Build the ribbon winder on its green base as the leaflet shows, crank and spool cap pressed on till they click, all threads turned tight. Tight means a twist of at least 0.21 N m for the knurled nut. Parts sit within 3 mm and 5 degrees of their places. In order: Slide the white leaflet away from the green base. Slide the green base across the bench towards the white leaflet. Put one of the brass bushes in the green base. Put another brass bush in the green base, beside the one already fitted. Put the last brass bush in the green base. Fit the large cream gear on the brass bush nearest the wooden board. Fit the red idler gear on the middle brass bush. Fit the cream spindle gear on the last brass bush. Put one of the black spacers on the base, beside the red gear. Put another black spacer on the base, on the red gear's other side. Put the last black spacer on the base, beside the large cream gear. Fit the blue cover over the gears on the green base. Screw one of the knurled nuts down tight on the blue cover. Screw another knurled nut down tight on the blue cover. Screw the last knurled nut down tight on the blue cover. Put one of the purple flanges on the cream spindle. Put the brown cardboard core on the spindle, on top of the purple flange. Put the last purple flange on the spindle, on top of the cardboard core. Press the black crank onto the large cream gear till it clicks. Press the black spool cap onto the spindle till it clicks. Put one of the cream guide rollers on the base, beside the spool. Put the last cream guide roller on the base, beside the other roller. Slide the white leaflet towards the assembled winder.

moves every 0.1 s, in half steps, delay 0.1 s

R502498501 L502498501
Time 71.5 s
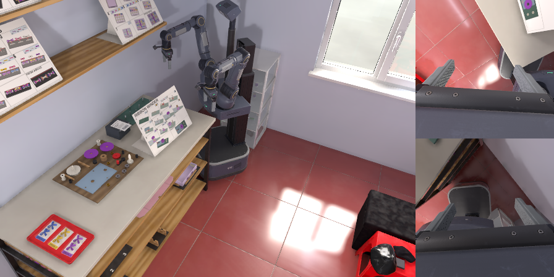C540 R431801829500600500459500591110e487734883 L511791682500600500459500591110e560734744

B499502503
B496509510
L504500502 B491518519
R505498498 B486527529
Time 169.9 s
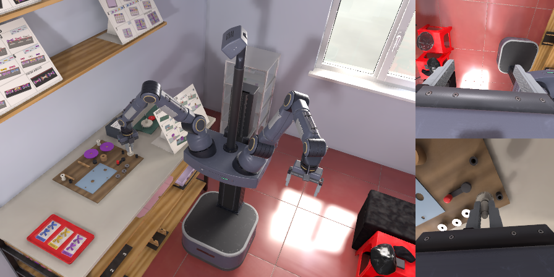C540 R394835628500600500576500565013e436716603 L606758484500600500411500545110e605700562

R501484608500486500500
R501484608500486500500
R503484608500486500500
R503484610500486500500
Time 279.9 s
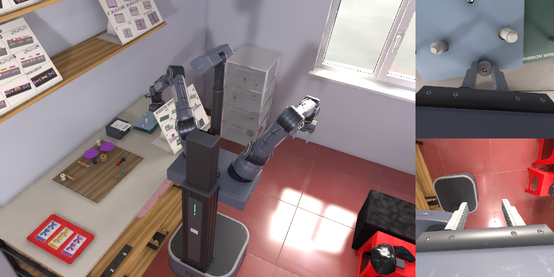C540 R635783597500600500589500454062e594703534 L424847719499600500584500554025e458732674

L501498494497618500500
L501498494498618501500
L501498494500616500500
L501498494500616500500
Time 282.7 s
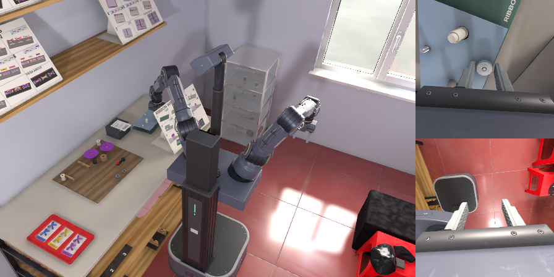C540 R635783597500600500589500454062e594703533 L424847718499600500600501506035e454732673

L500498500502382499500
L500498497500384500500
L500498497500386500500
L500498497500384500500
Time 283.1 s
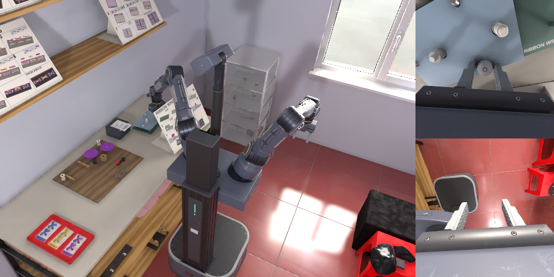C540 R635783597500600500589500454062e594703533 L424847718500600500552500585035e461733676

L500498497500382500500e539514519
L502498499500382500500
L502498499500384500500
L499498498501386502500
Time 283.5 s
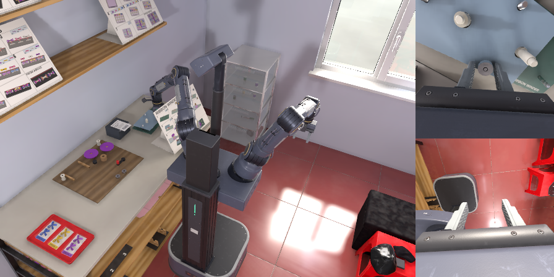C540 R635783597500600500589500454062e594704533 L424847718500600499480501598035e468736680

L499500498501384502500
L499500498502382499500
L500498497502384499500
L500498497500388500475
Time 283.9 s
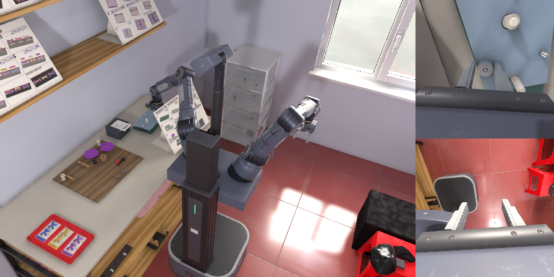C540 R635783597500600500589500454062e594704533 L424847718500600500413500549035e474740683

L502498499500430500500
L499498498501476502500
hold
L499498498500500500500
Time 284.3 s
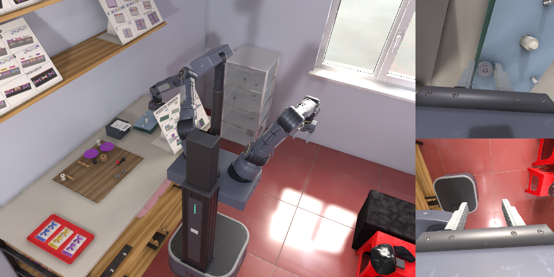C540 R635783597500600500589500454062e594704533 L424847718499600500402499520026e477741684

hold
L502498499500508500500
L502500499500548500500
L502500499499590498500e482488493
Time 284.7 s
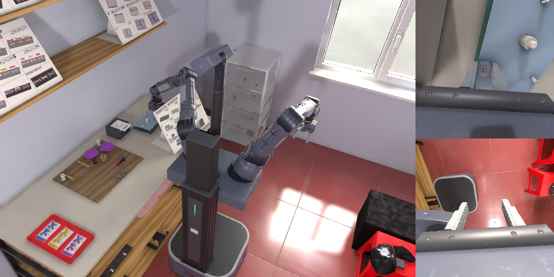C540 R635783597500600500589500454062e594704533 L424847718499600500409499542025e476740683

L502500499499612498500
L503500498499614498500
L503500498499616498500
L503500498499618498500
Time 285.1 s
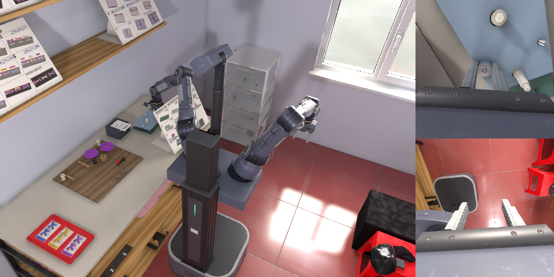C540 R635783597500600500589500454062e594703534 L423847718499600500460500592025e470737681

L503500498499618498500
L502500496499618498500
L504500495499618498500
L504500495497616500500
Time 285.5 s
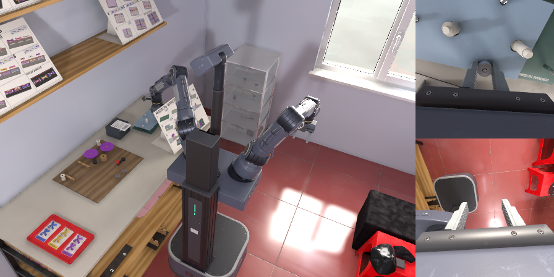C540 R635783597500600500589500454062e594703533 L423847719499600500542500591025e463734677

L504500495497618500500
L504500495497618500500
L504498495497618500500
L502498493497620500500
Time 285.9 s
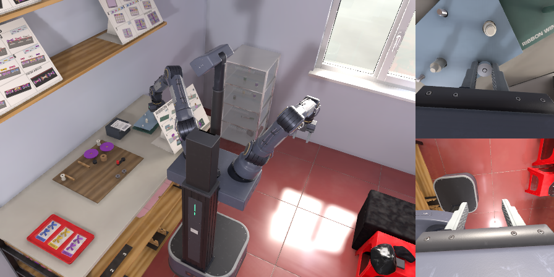C540 R635783597500600500589500454062e594703533 L424847719499600500596500527025e456732673

L502498493498616501500
L501498494500610500500e476498488
L501498494500568500500
L501498494498528501500
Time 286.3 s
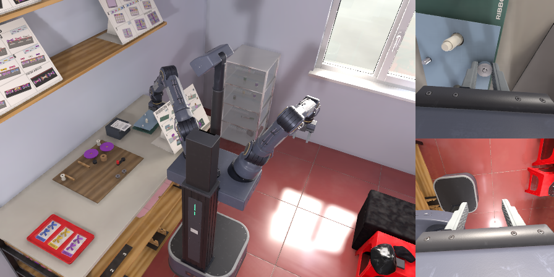C540 R635783597500600500589500454062e594703533 L424847719500600500590501456025e451732671

hold
hold
L501498494500498500510
hold
hold
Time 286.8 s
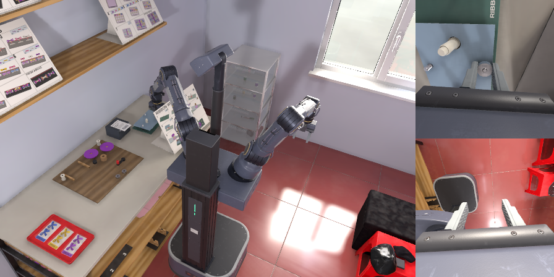C540 R635783597500600500589500454062e594703533 L424847719500600501589501455025e451732671

hold
L499498498500492500500
L499500498500456500500
L500500497500418500500
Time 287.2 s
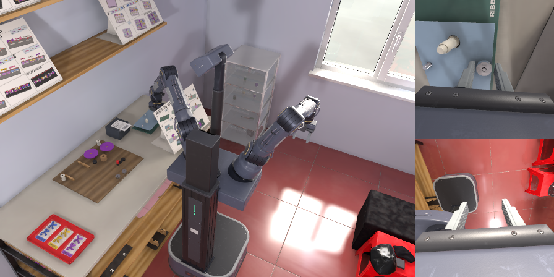C540 R635783597500600500589500454062e594703533 L424847718500600500592500460035e452732671

L500498497500398500500
L500498497500394500500
L499498498500392500500
L499498498500392500500
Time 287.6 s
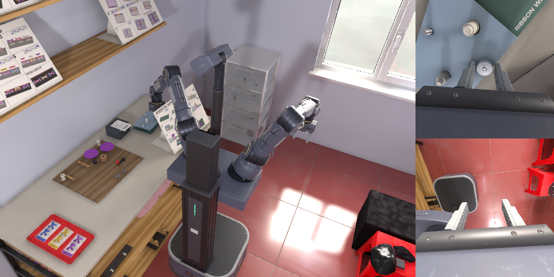C540 R635783597500600500589500454062e594703533 L424847718499600500595501533035e457733674

L500498497502392499500
L502498499502402499475
L500498497500436500500
L499498498
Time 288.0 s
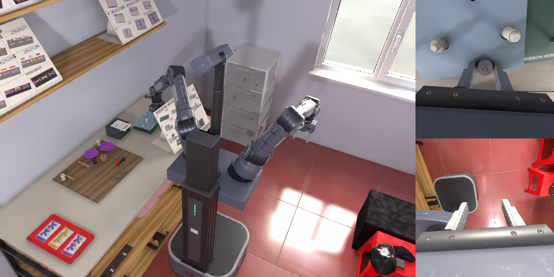C540 R635783597500600500589500454062e594703533 L424847718500600500548500588034e462734677

hold
L499498498500508500500
L499498498500548500500
L499498498500586500500
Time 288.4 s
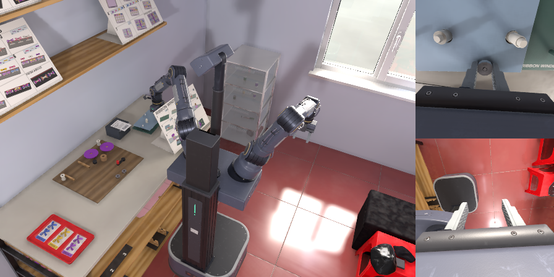C540 R635783597500600500589500454062e594703533 L424847718500600500556500583025e461734676

L499498498500582500500
L499498498500554500500
L499498498500536500500
L499498498500534500500
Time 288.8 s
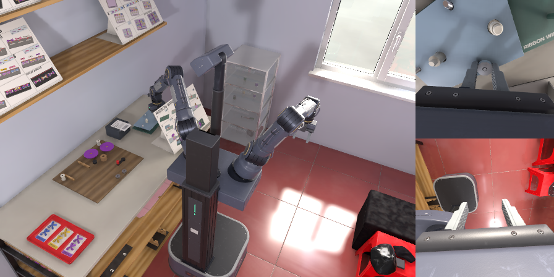C540 R635783597500600500589500454062e594703533 L424847718500600500586500552025e457733674

L499498498500532500500
L499498498500532500500
L499498498500534500500
L500498500500534500500
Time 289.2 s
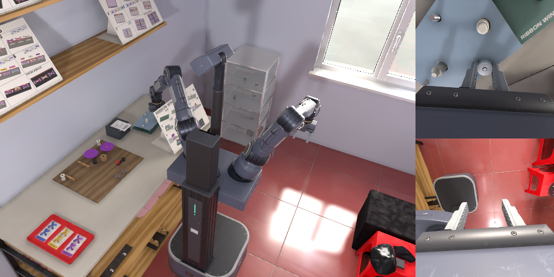C540 R635783597500600500589500454062e594703533 L424847718500600500595500530025e455732673

L502498499500534500500
L502498499500532500500
L502498499500526500500
L500498497500490500500
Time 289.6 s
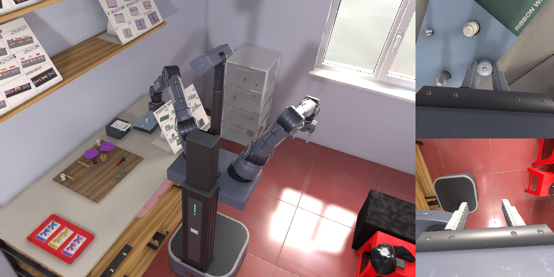C540 R635783597500600500589500454062e594703534 L424847718500600500600500508025e454732673

hold
hold
hold
hold
L500498497500510500500
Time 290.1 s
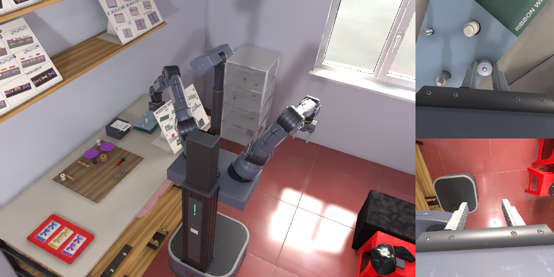C540 R635783597500600500589500454062e594703533 L424847718500600500599500514025e454732673

L500498497500520500500
L500498497500518500500
hold
hold
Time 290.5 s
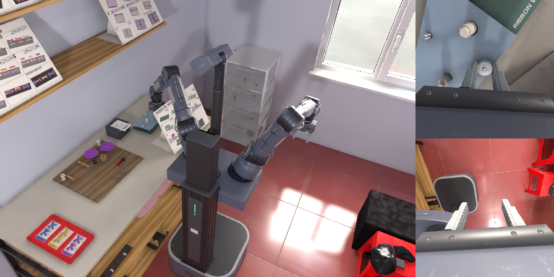C540 R635783597500600500589500454062e594703533 L424847718500600499600500506025e454732672

L502498499500504500510
hold
hold
hold
L499498498
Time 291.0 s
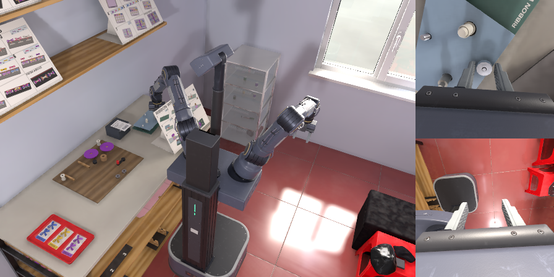C540 R635783597500600500589500454062e594703533 L424847718500600499600500505035e454732673

hold
hold
hold
L499474496
L495450489500500500506
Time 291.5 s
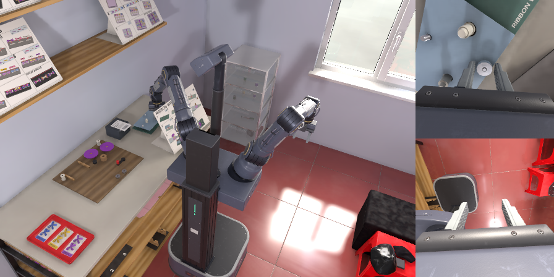C540 R635783597500600500589500454062e594703533 L424847718500600499600500504035e454731672

L478448459500494500500
L461462430500488500500
L447480407500482500500
L445496401502482499500
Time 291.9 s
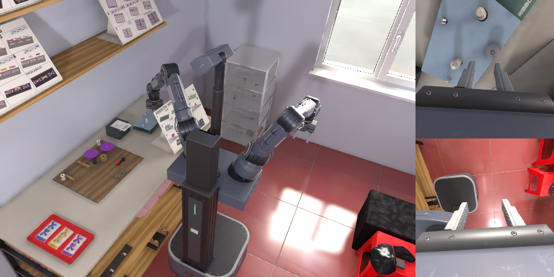C540 R635783597500600500589500454062e594703533 L416837706499600500599501512041e451723663

L443504398500482500500
L443504398500482500500
L448504399500484500500
L449504394500484500500
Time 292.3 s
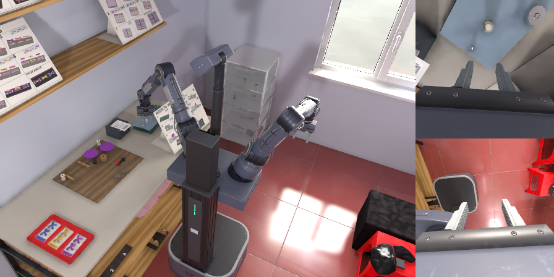C540 R635783597500600500589500454062e594703534 L405838685500600500597500525041e445719655

L456504393500486500500
L461506390500484500500
L468508389500482500500
L475508389500480500500
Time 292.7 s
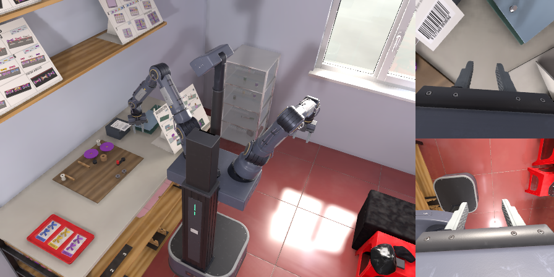C540 R635783597500600500589500454062e594703534 L397840665500600500594500534041e439717647

L481508387500480500500
L487508388500480500500
L489510384499480498500
L489510387498482501500
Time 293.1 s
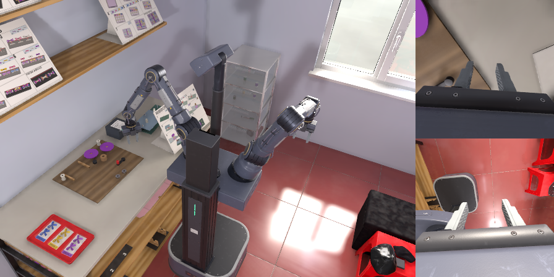C540 R635783597500600500589500454062e594703534 L393842641500600501588500548041e434717639

L490512388498484501500
L492512384500482500500
L491510387500482500500
L489508391500484500500
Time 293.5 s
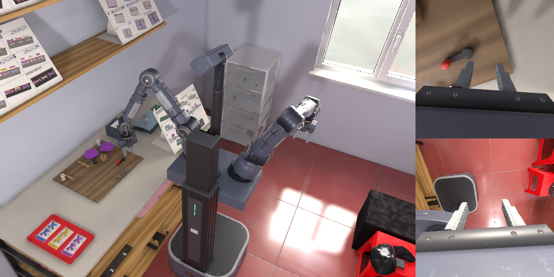C540 R635783596500600500589500454062e594703534 L391844613500600501580500560041e428719631

L491508403500486500500
L492508412500486500500
L495506436500490500500
L496504458498494501500
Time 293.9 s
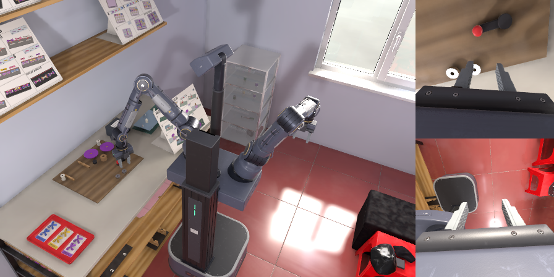C540 R635783596500600500589500454062e594703534 L389846597500600501574499567041e422722623

L500502480498496501500
hold
L500498500
hold
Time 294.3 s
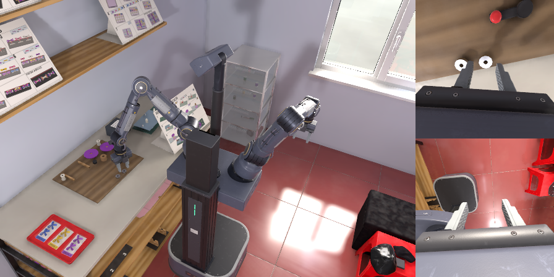C540 R635783596500600500589500454062e594703533 L389847593500600500573500569041e421723622

L500500500500500500497
L501512502
L501526502
L501532502499500498500
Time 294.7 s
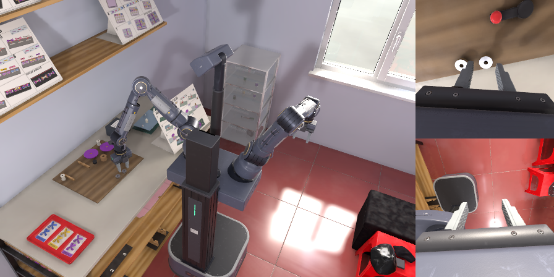C540 R635783596500600500589500454062e594703533 L389848593500600500573500569038e419725622

L503528500
L503516500
hold
hold
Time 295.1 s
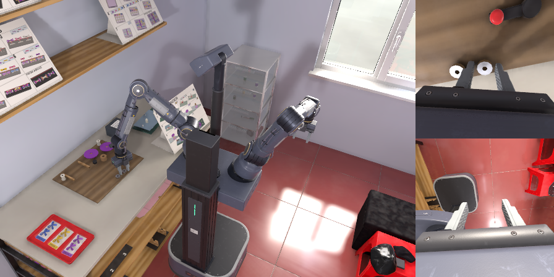C540 R635783596500600500589500454062e594703533 L389853593501600500573500569038e417727622

L500498500500500500478
hold
hold
hold
hold
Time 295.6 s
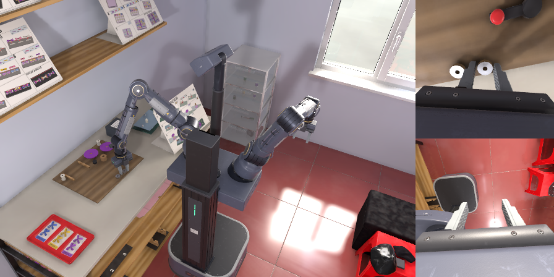C540 R635783596500600500589500454062e594703533 L389853593501600500573500569027e417727622

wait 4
L501500502
hold
hold
L501476502
L502454509
L504444539
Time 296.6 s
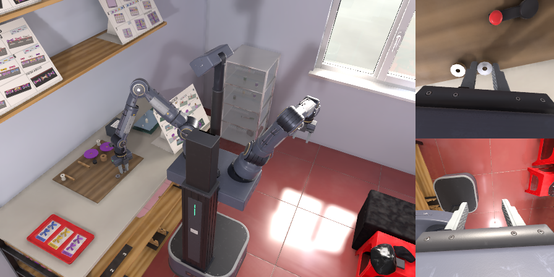C540 R635783596500600500589500454062e594703533 L389849594500600500573500569027e420724623

L508450571
L508466596500500500500
L511484606
L511492613
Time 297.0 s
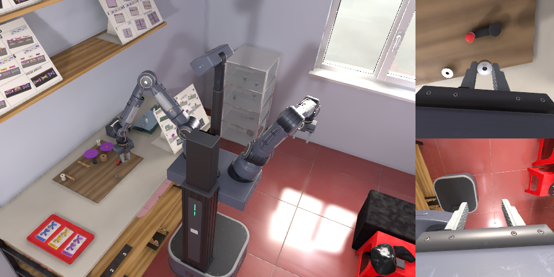C540 R635783596500600500589500454062e594703533 L390841612500600500573500569027e430717631

L510492612
L509490613
L509490610
L509492610
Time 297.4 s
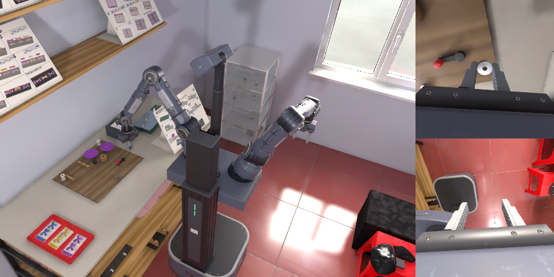C540 R635783597500600500589500454062e594703533 L393839639500600500573500569027e436716639

L510492612
L510492612
L510492612
L509492610e522516546
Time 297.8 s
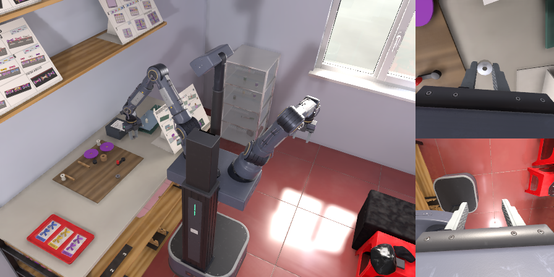C540 R635783597500600500589500454062e594703533 L394838660500600499573500569027e440717647

L510492612
L511492609
L509490610
L509490613
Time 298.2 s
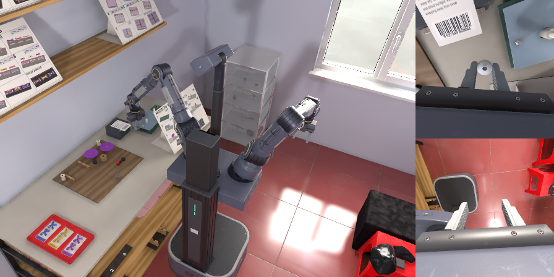C540 R635783597500600500589500454062e594703533 L396836687500600499573500569027e444722657

L510492612
L510492612
L508490608
L509490607
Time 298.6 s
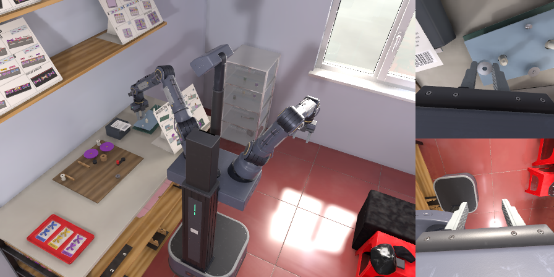C540 R635783597500600500589500454062e594703533 L398835711500600499573500569027e447730667

L509494607
L507508587
L506524565
L503532538
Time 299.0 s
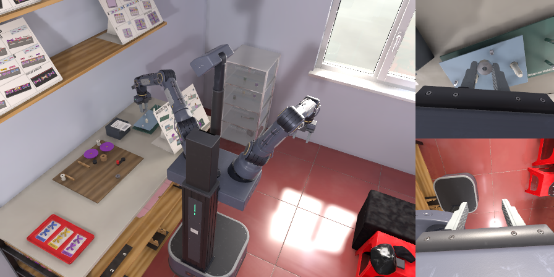C540 R635783597500600500589500454062e594703533 L400838728500600499573500569027e447742676

L501530512
L500516500
L500504497
hold
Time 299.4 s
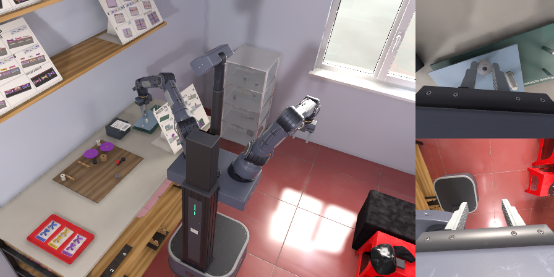C540 R635783597500600500589500454062e594703533 L400841729500600500573500569027e446746677

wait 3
L499496496
hold
L499496496
L500496497
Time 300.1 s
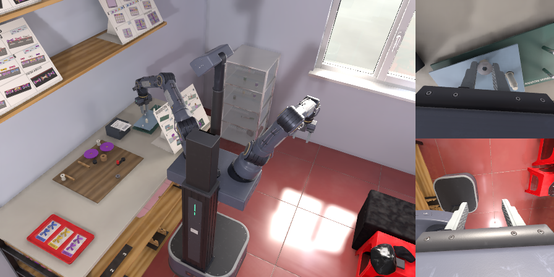C540 R635783597500600500589500454062e594703533 L400841728500600500573500569027e446746677

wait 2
L500502497
L500506497
L500508497
L500508497
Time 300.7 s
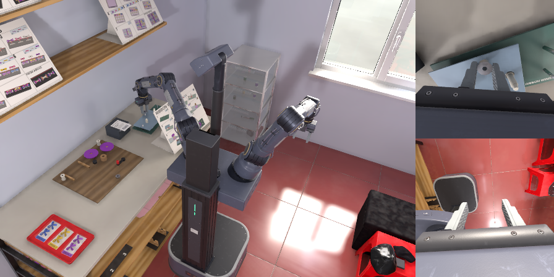C540 R635783597500600500589500454062e594703533 L400842728500600500573500569027e446746677

L500510497
L500510497
hold
hold
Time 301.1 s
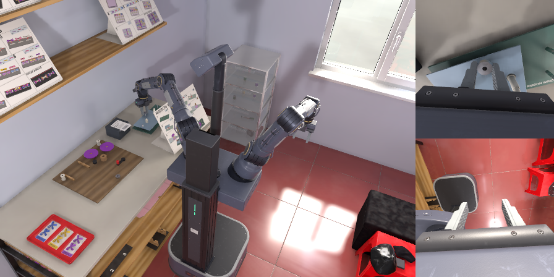C540 R635783597500600500589500454062e594703533 L400845728500600500573500569027e446747678

hold
L500500497
L500504497500508500500
L500502497500546500500
L500500497500586500500
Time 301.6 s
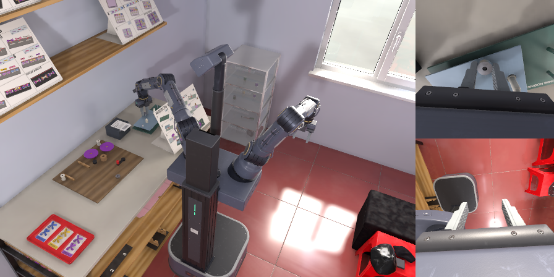C540 R635783597500600500589500454062e594703533 L400845728500600500576500564027e445748677

L500500497500608500500
L500500497500608500500
L500500497502610499500
L500500497502612499500
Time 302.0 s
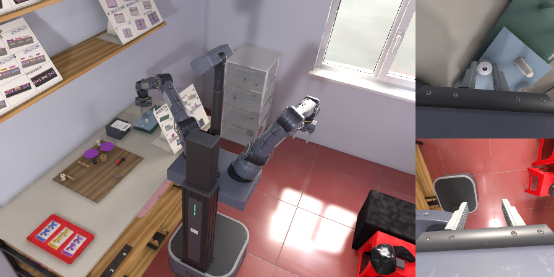C540 R635783597500600500589500454062e594703533 L400845728500600500600500493027e441747675

L502500499500610500500
L502500499500612500500
L502500499500612500500
L503500498500610500500
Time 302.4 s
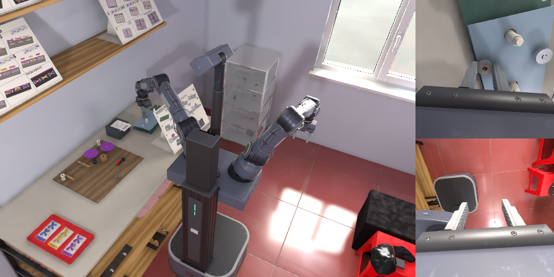C540 R635783597500600500589500454062e594703533 L400845728500600500564500423027e437747672

L503500498500614500500
L502500496502604499500e490500493
L502500496502564499500
L502500496500524500500
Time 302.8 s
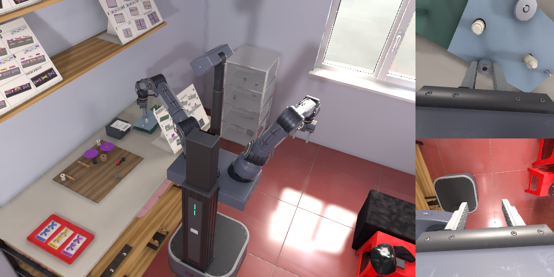C540 R635783597500600500589500454062e594703533 L399845729500600500493500400027e435747671

hold
hold
L502500496500500500510
L502500496500500500508
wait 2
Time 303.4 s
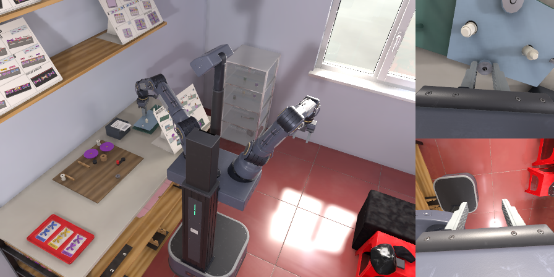C540 R635783597500600500589500454062e594703533 L399845729500600500487500401027e435747671

hold
L502498499500498500500
L502496499500490500500
L500496497500452500500
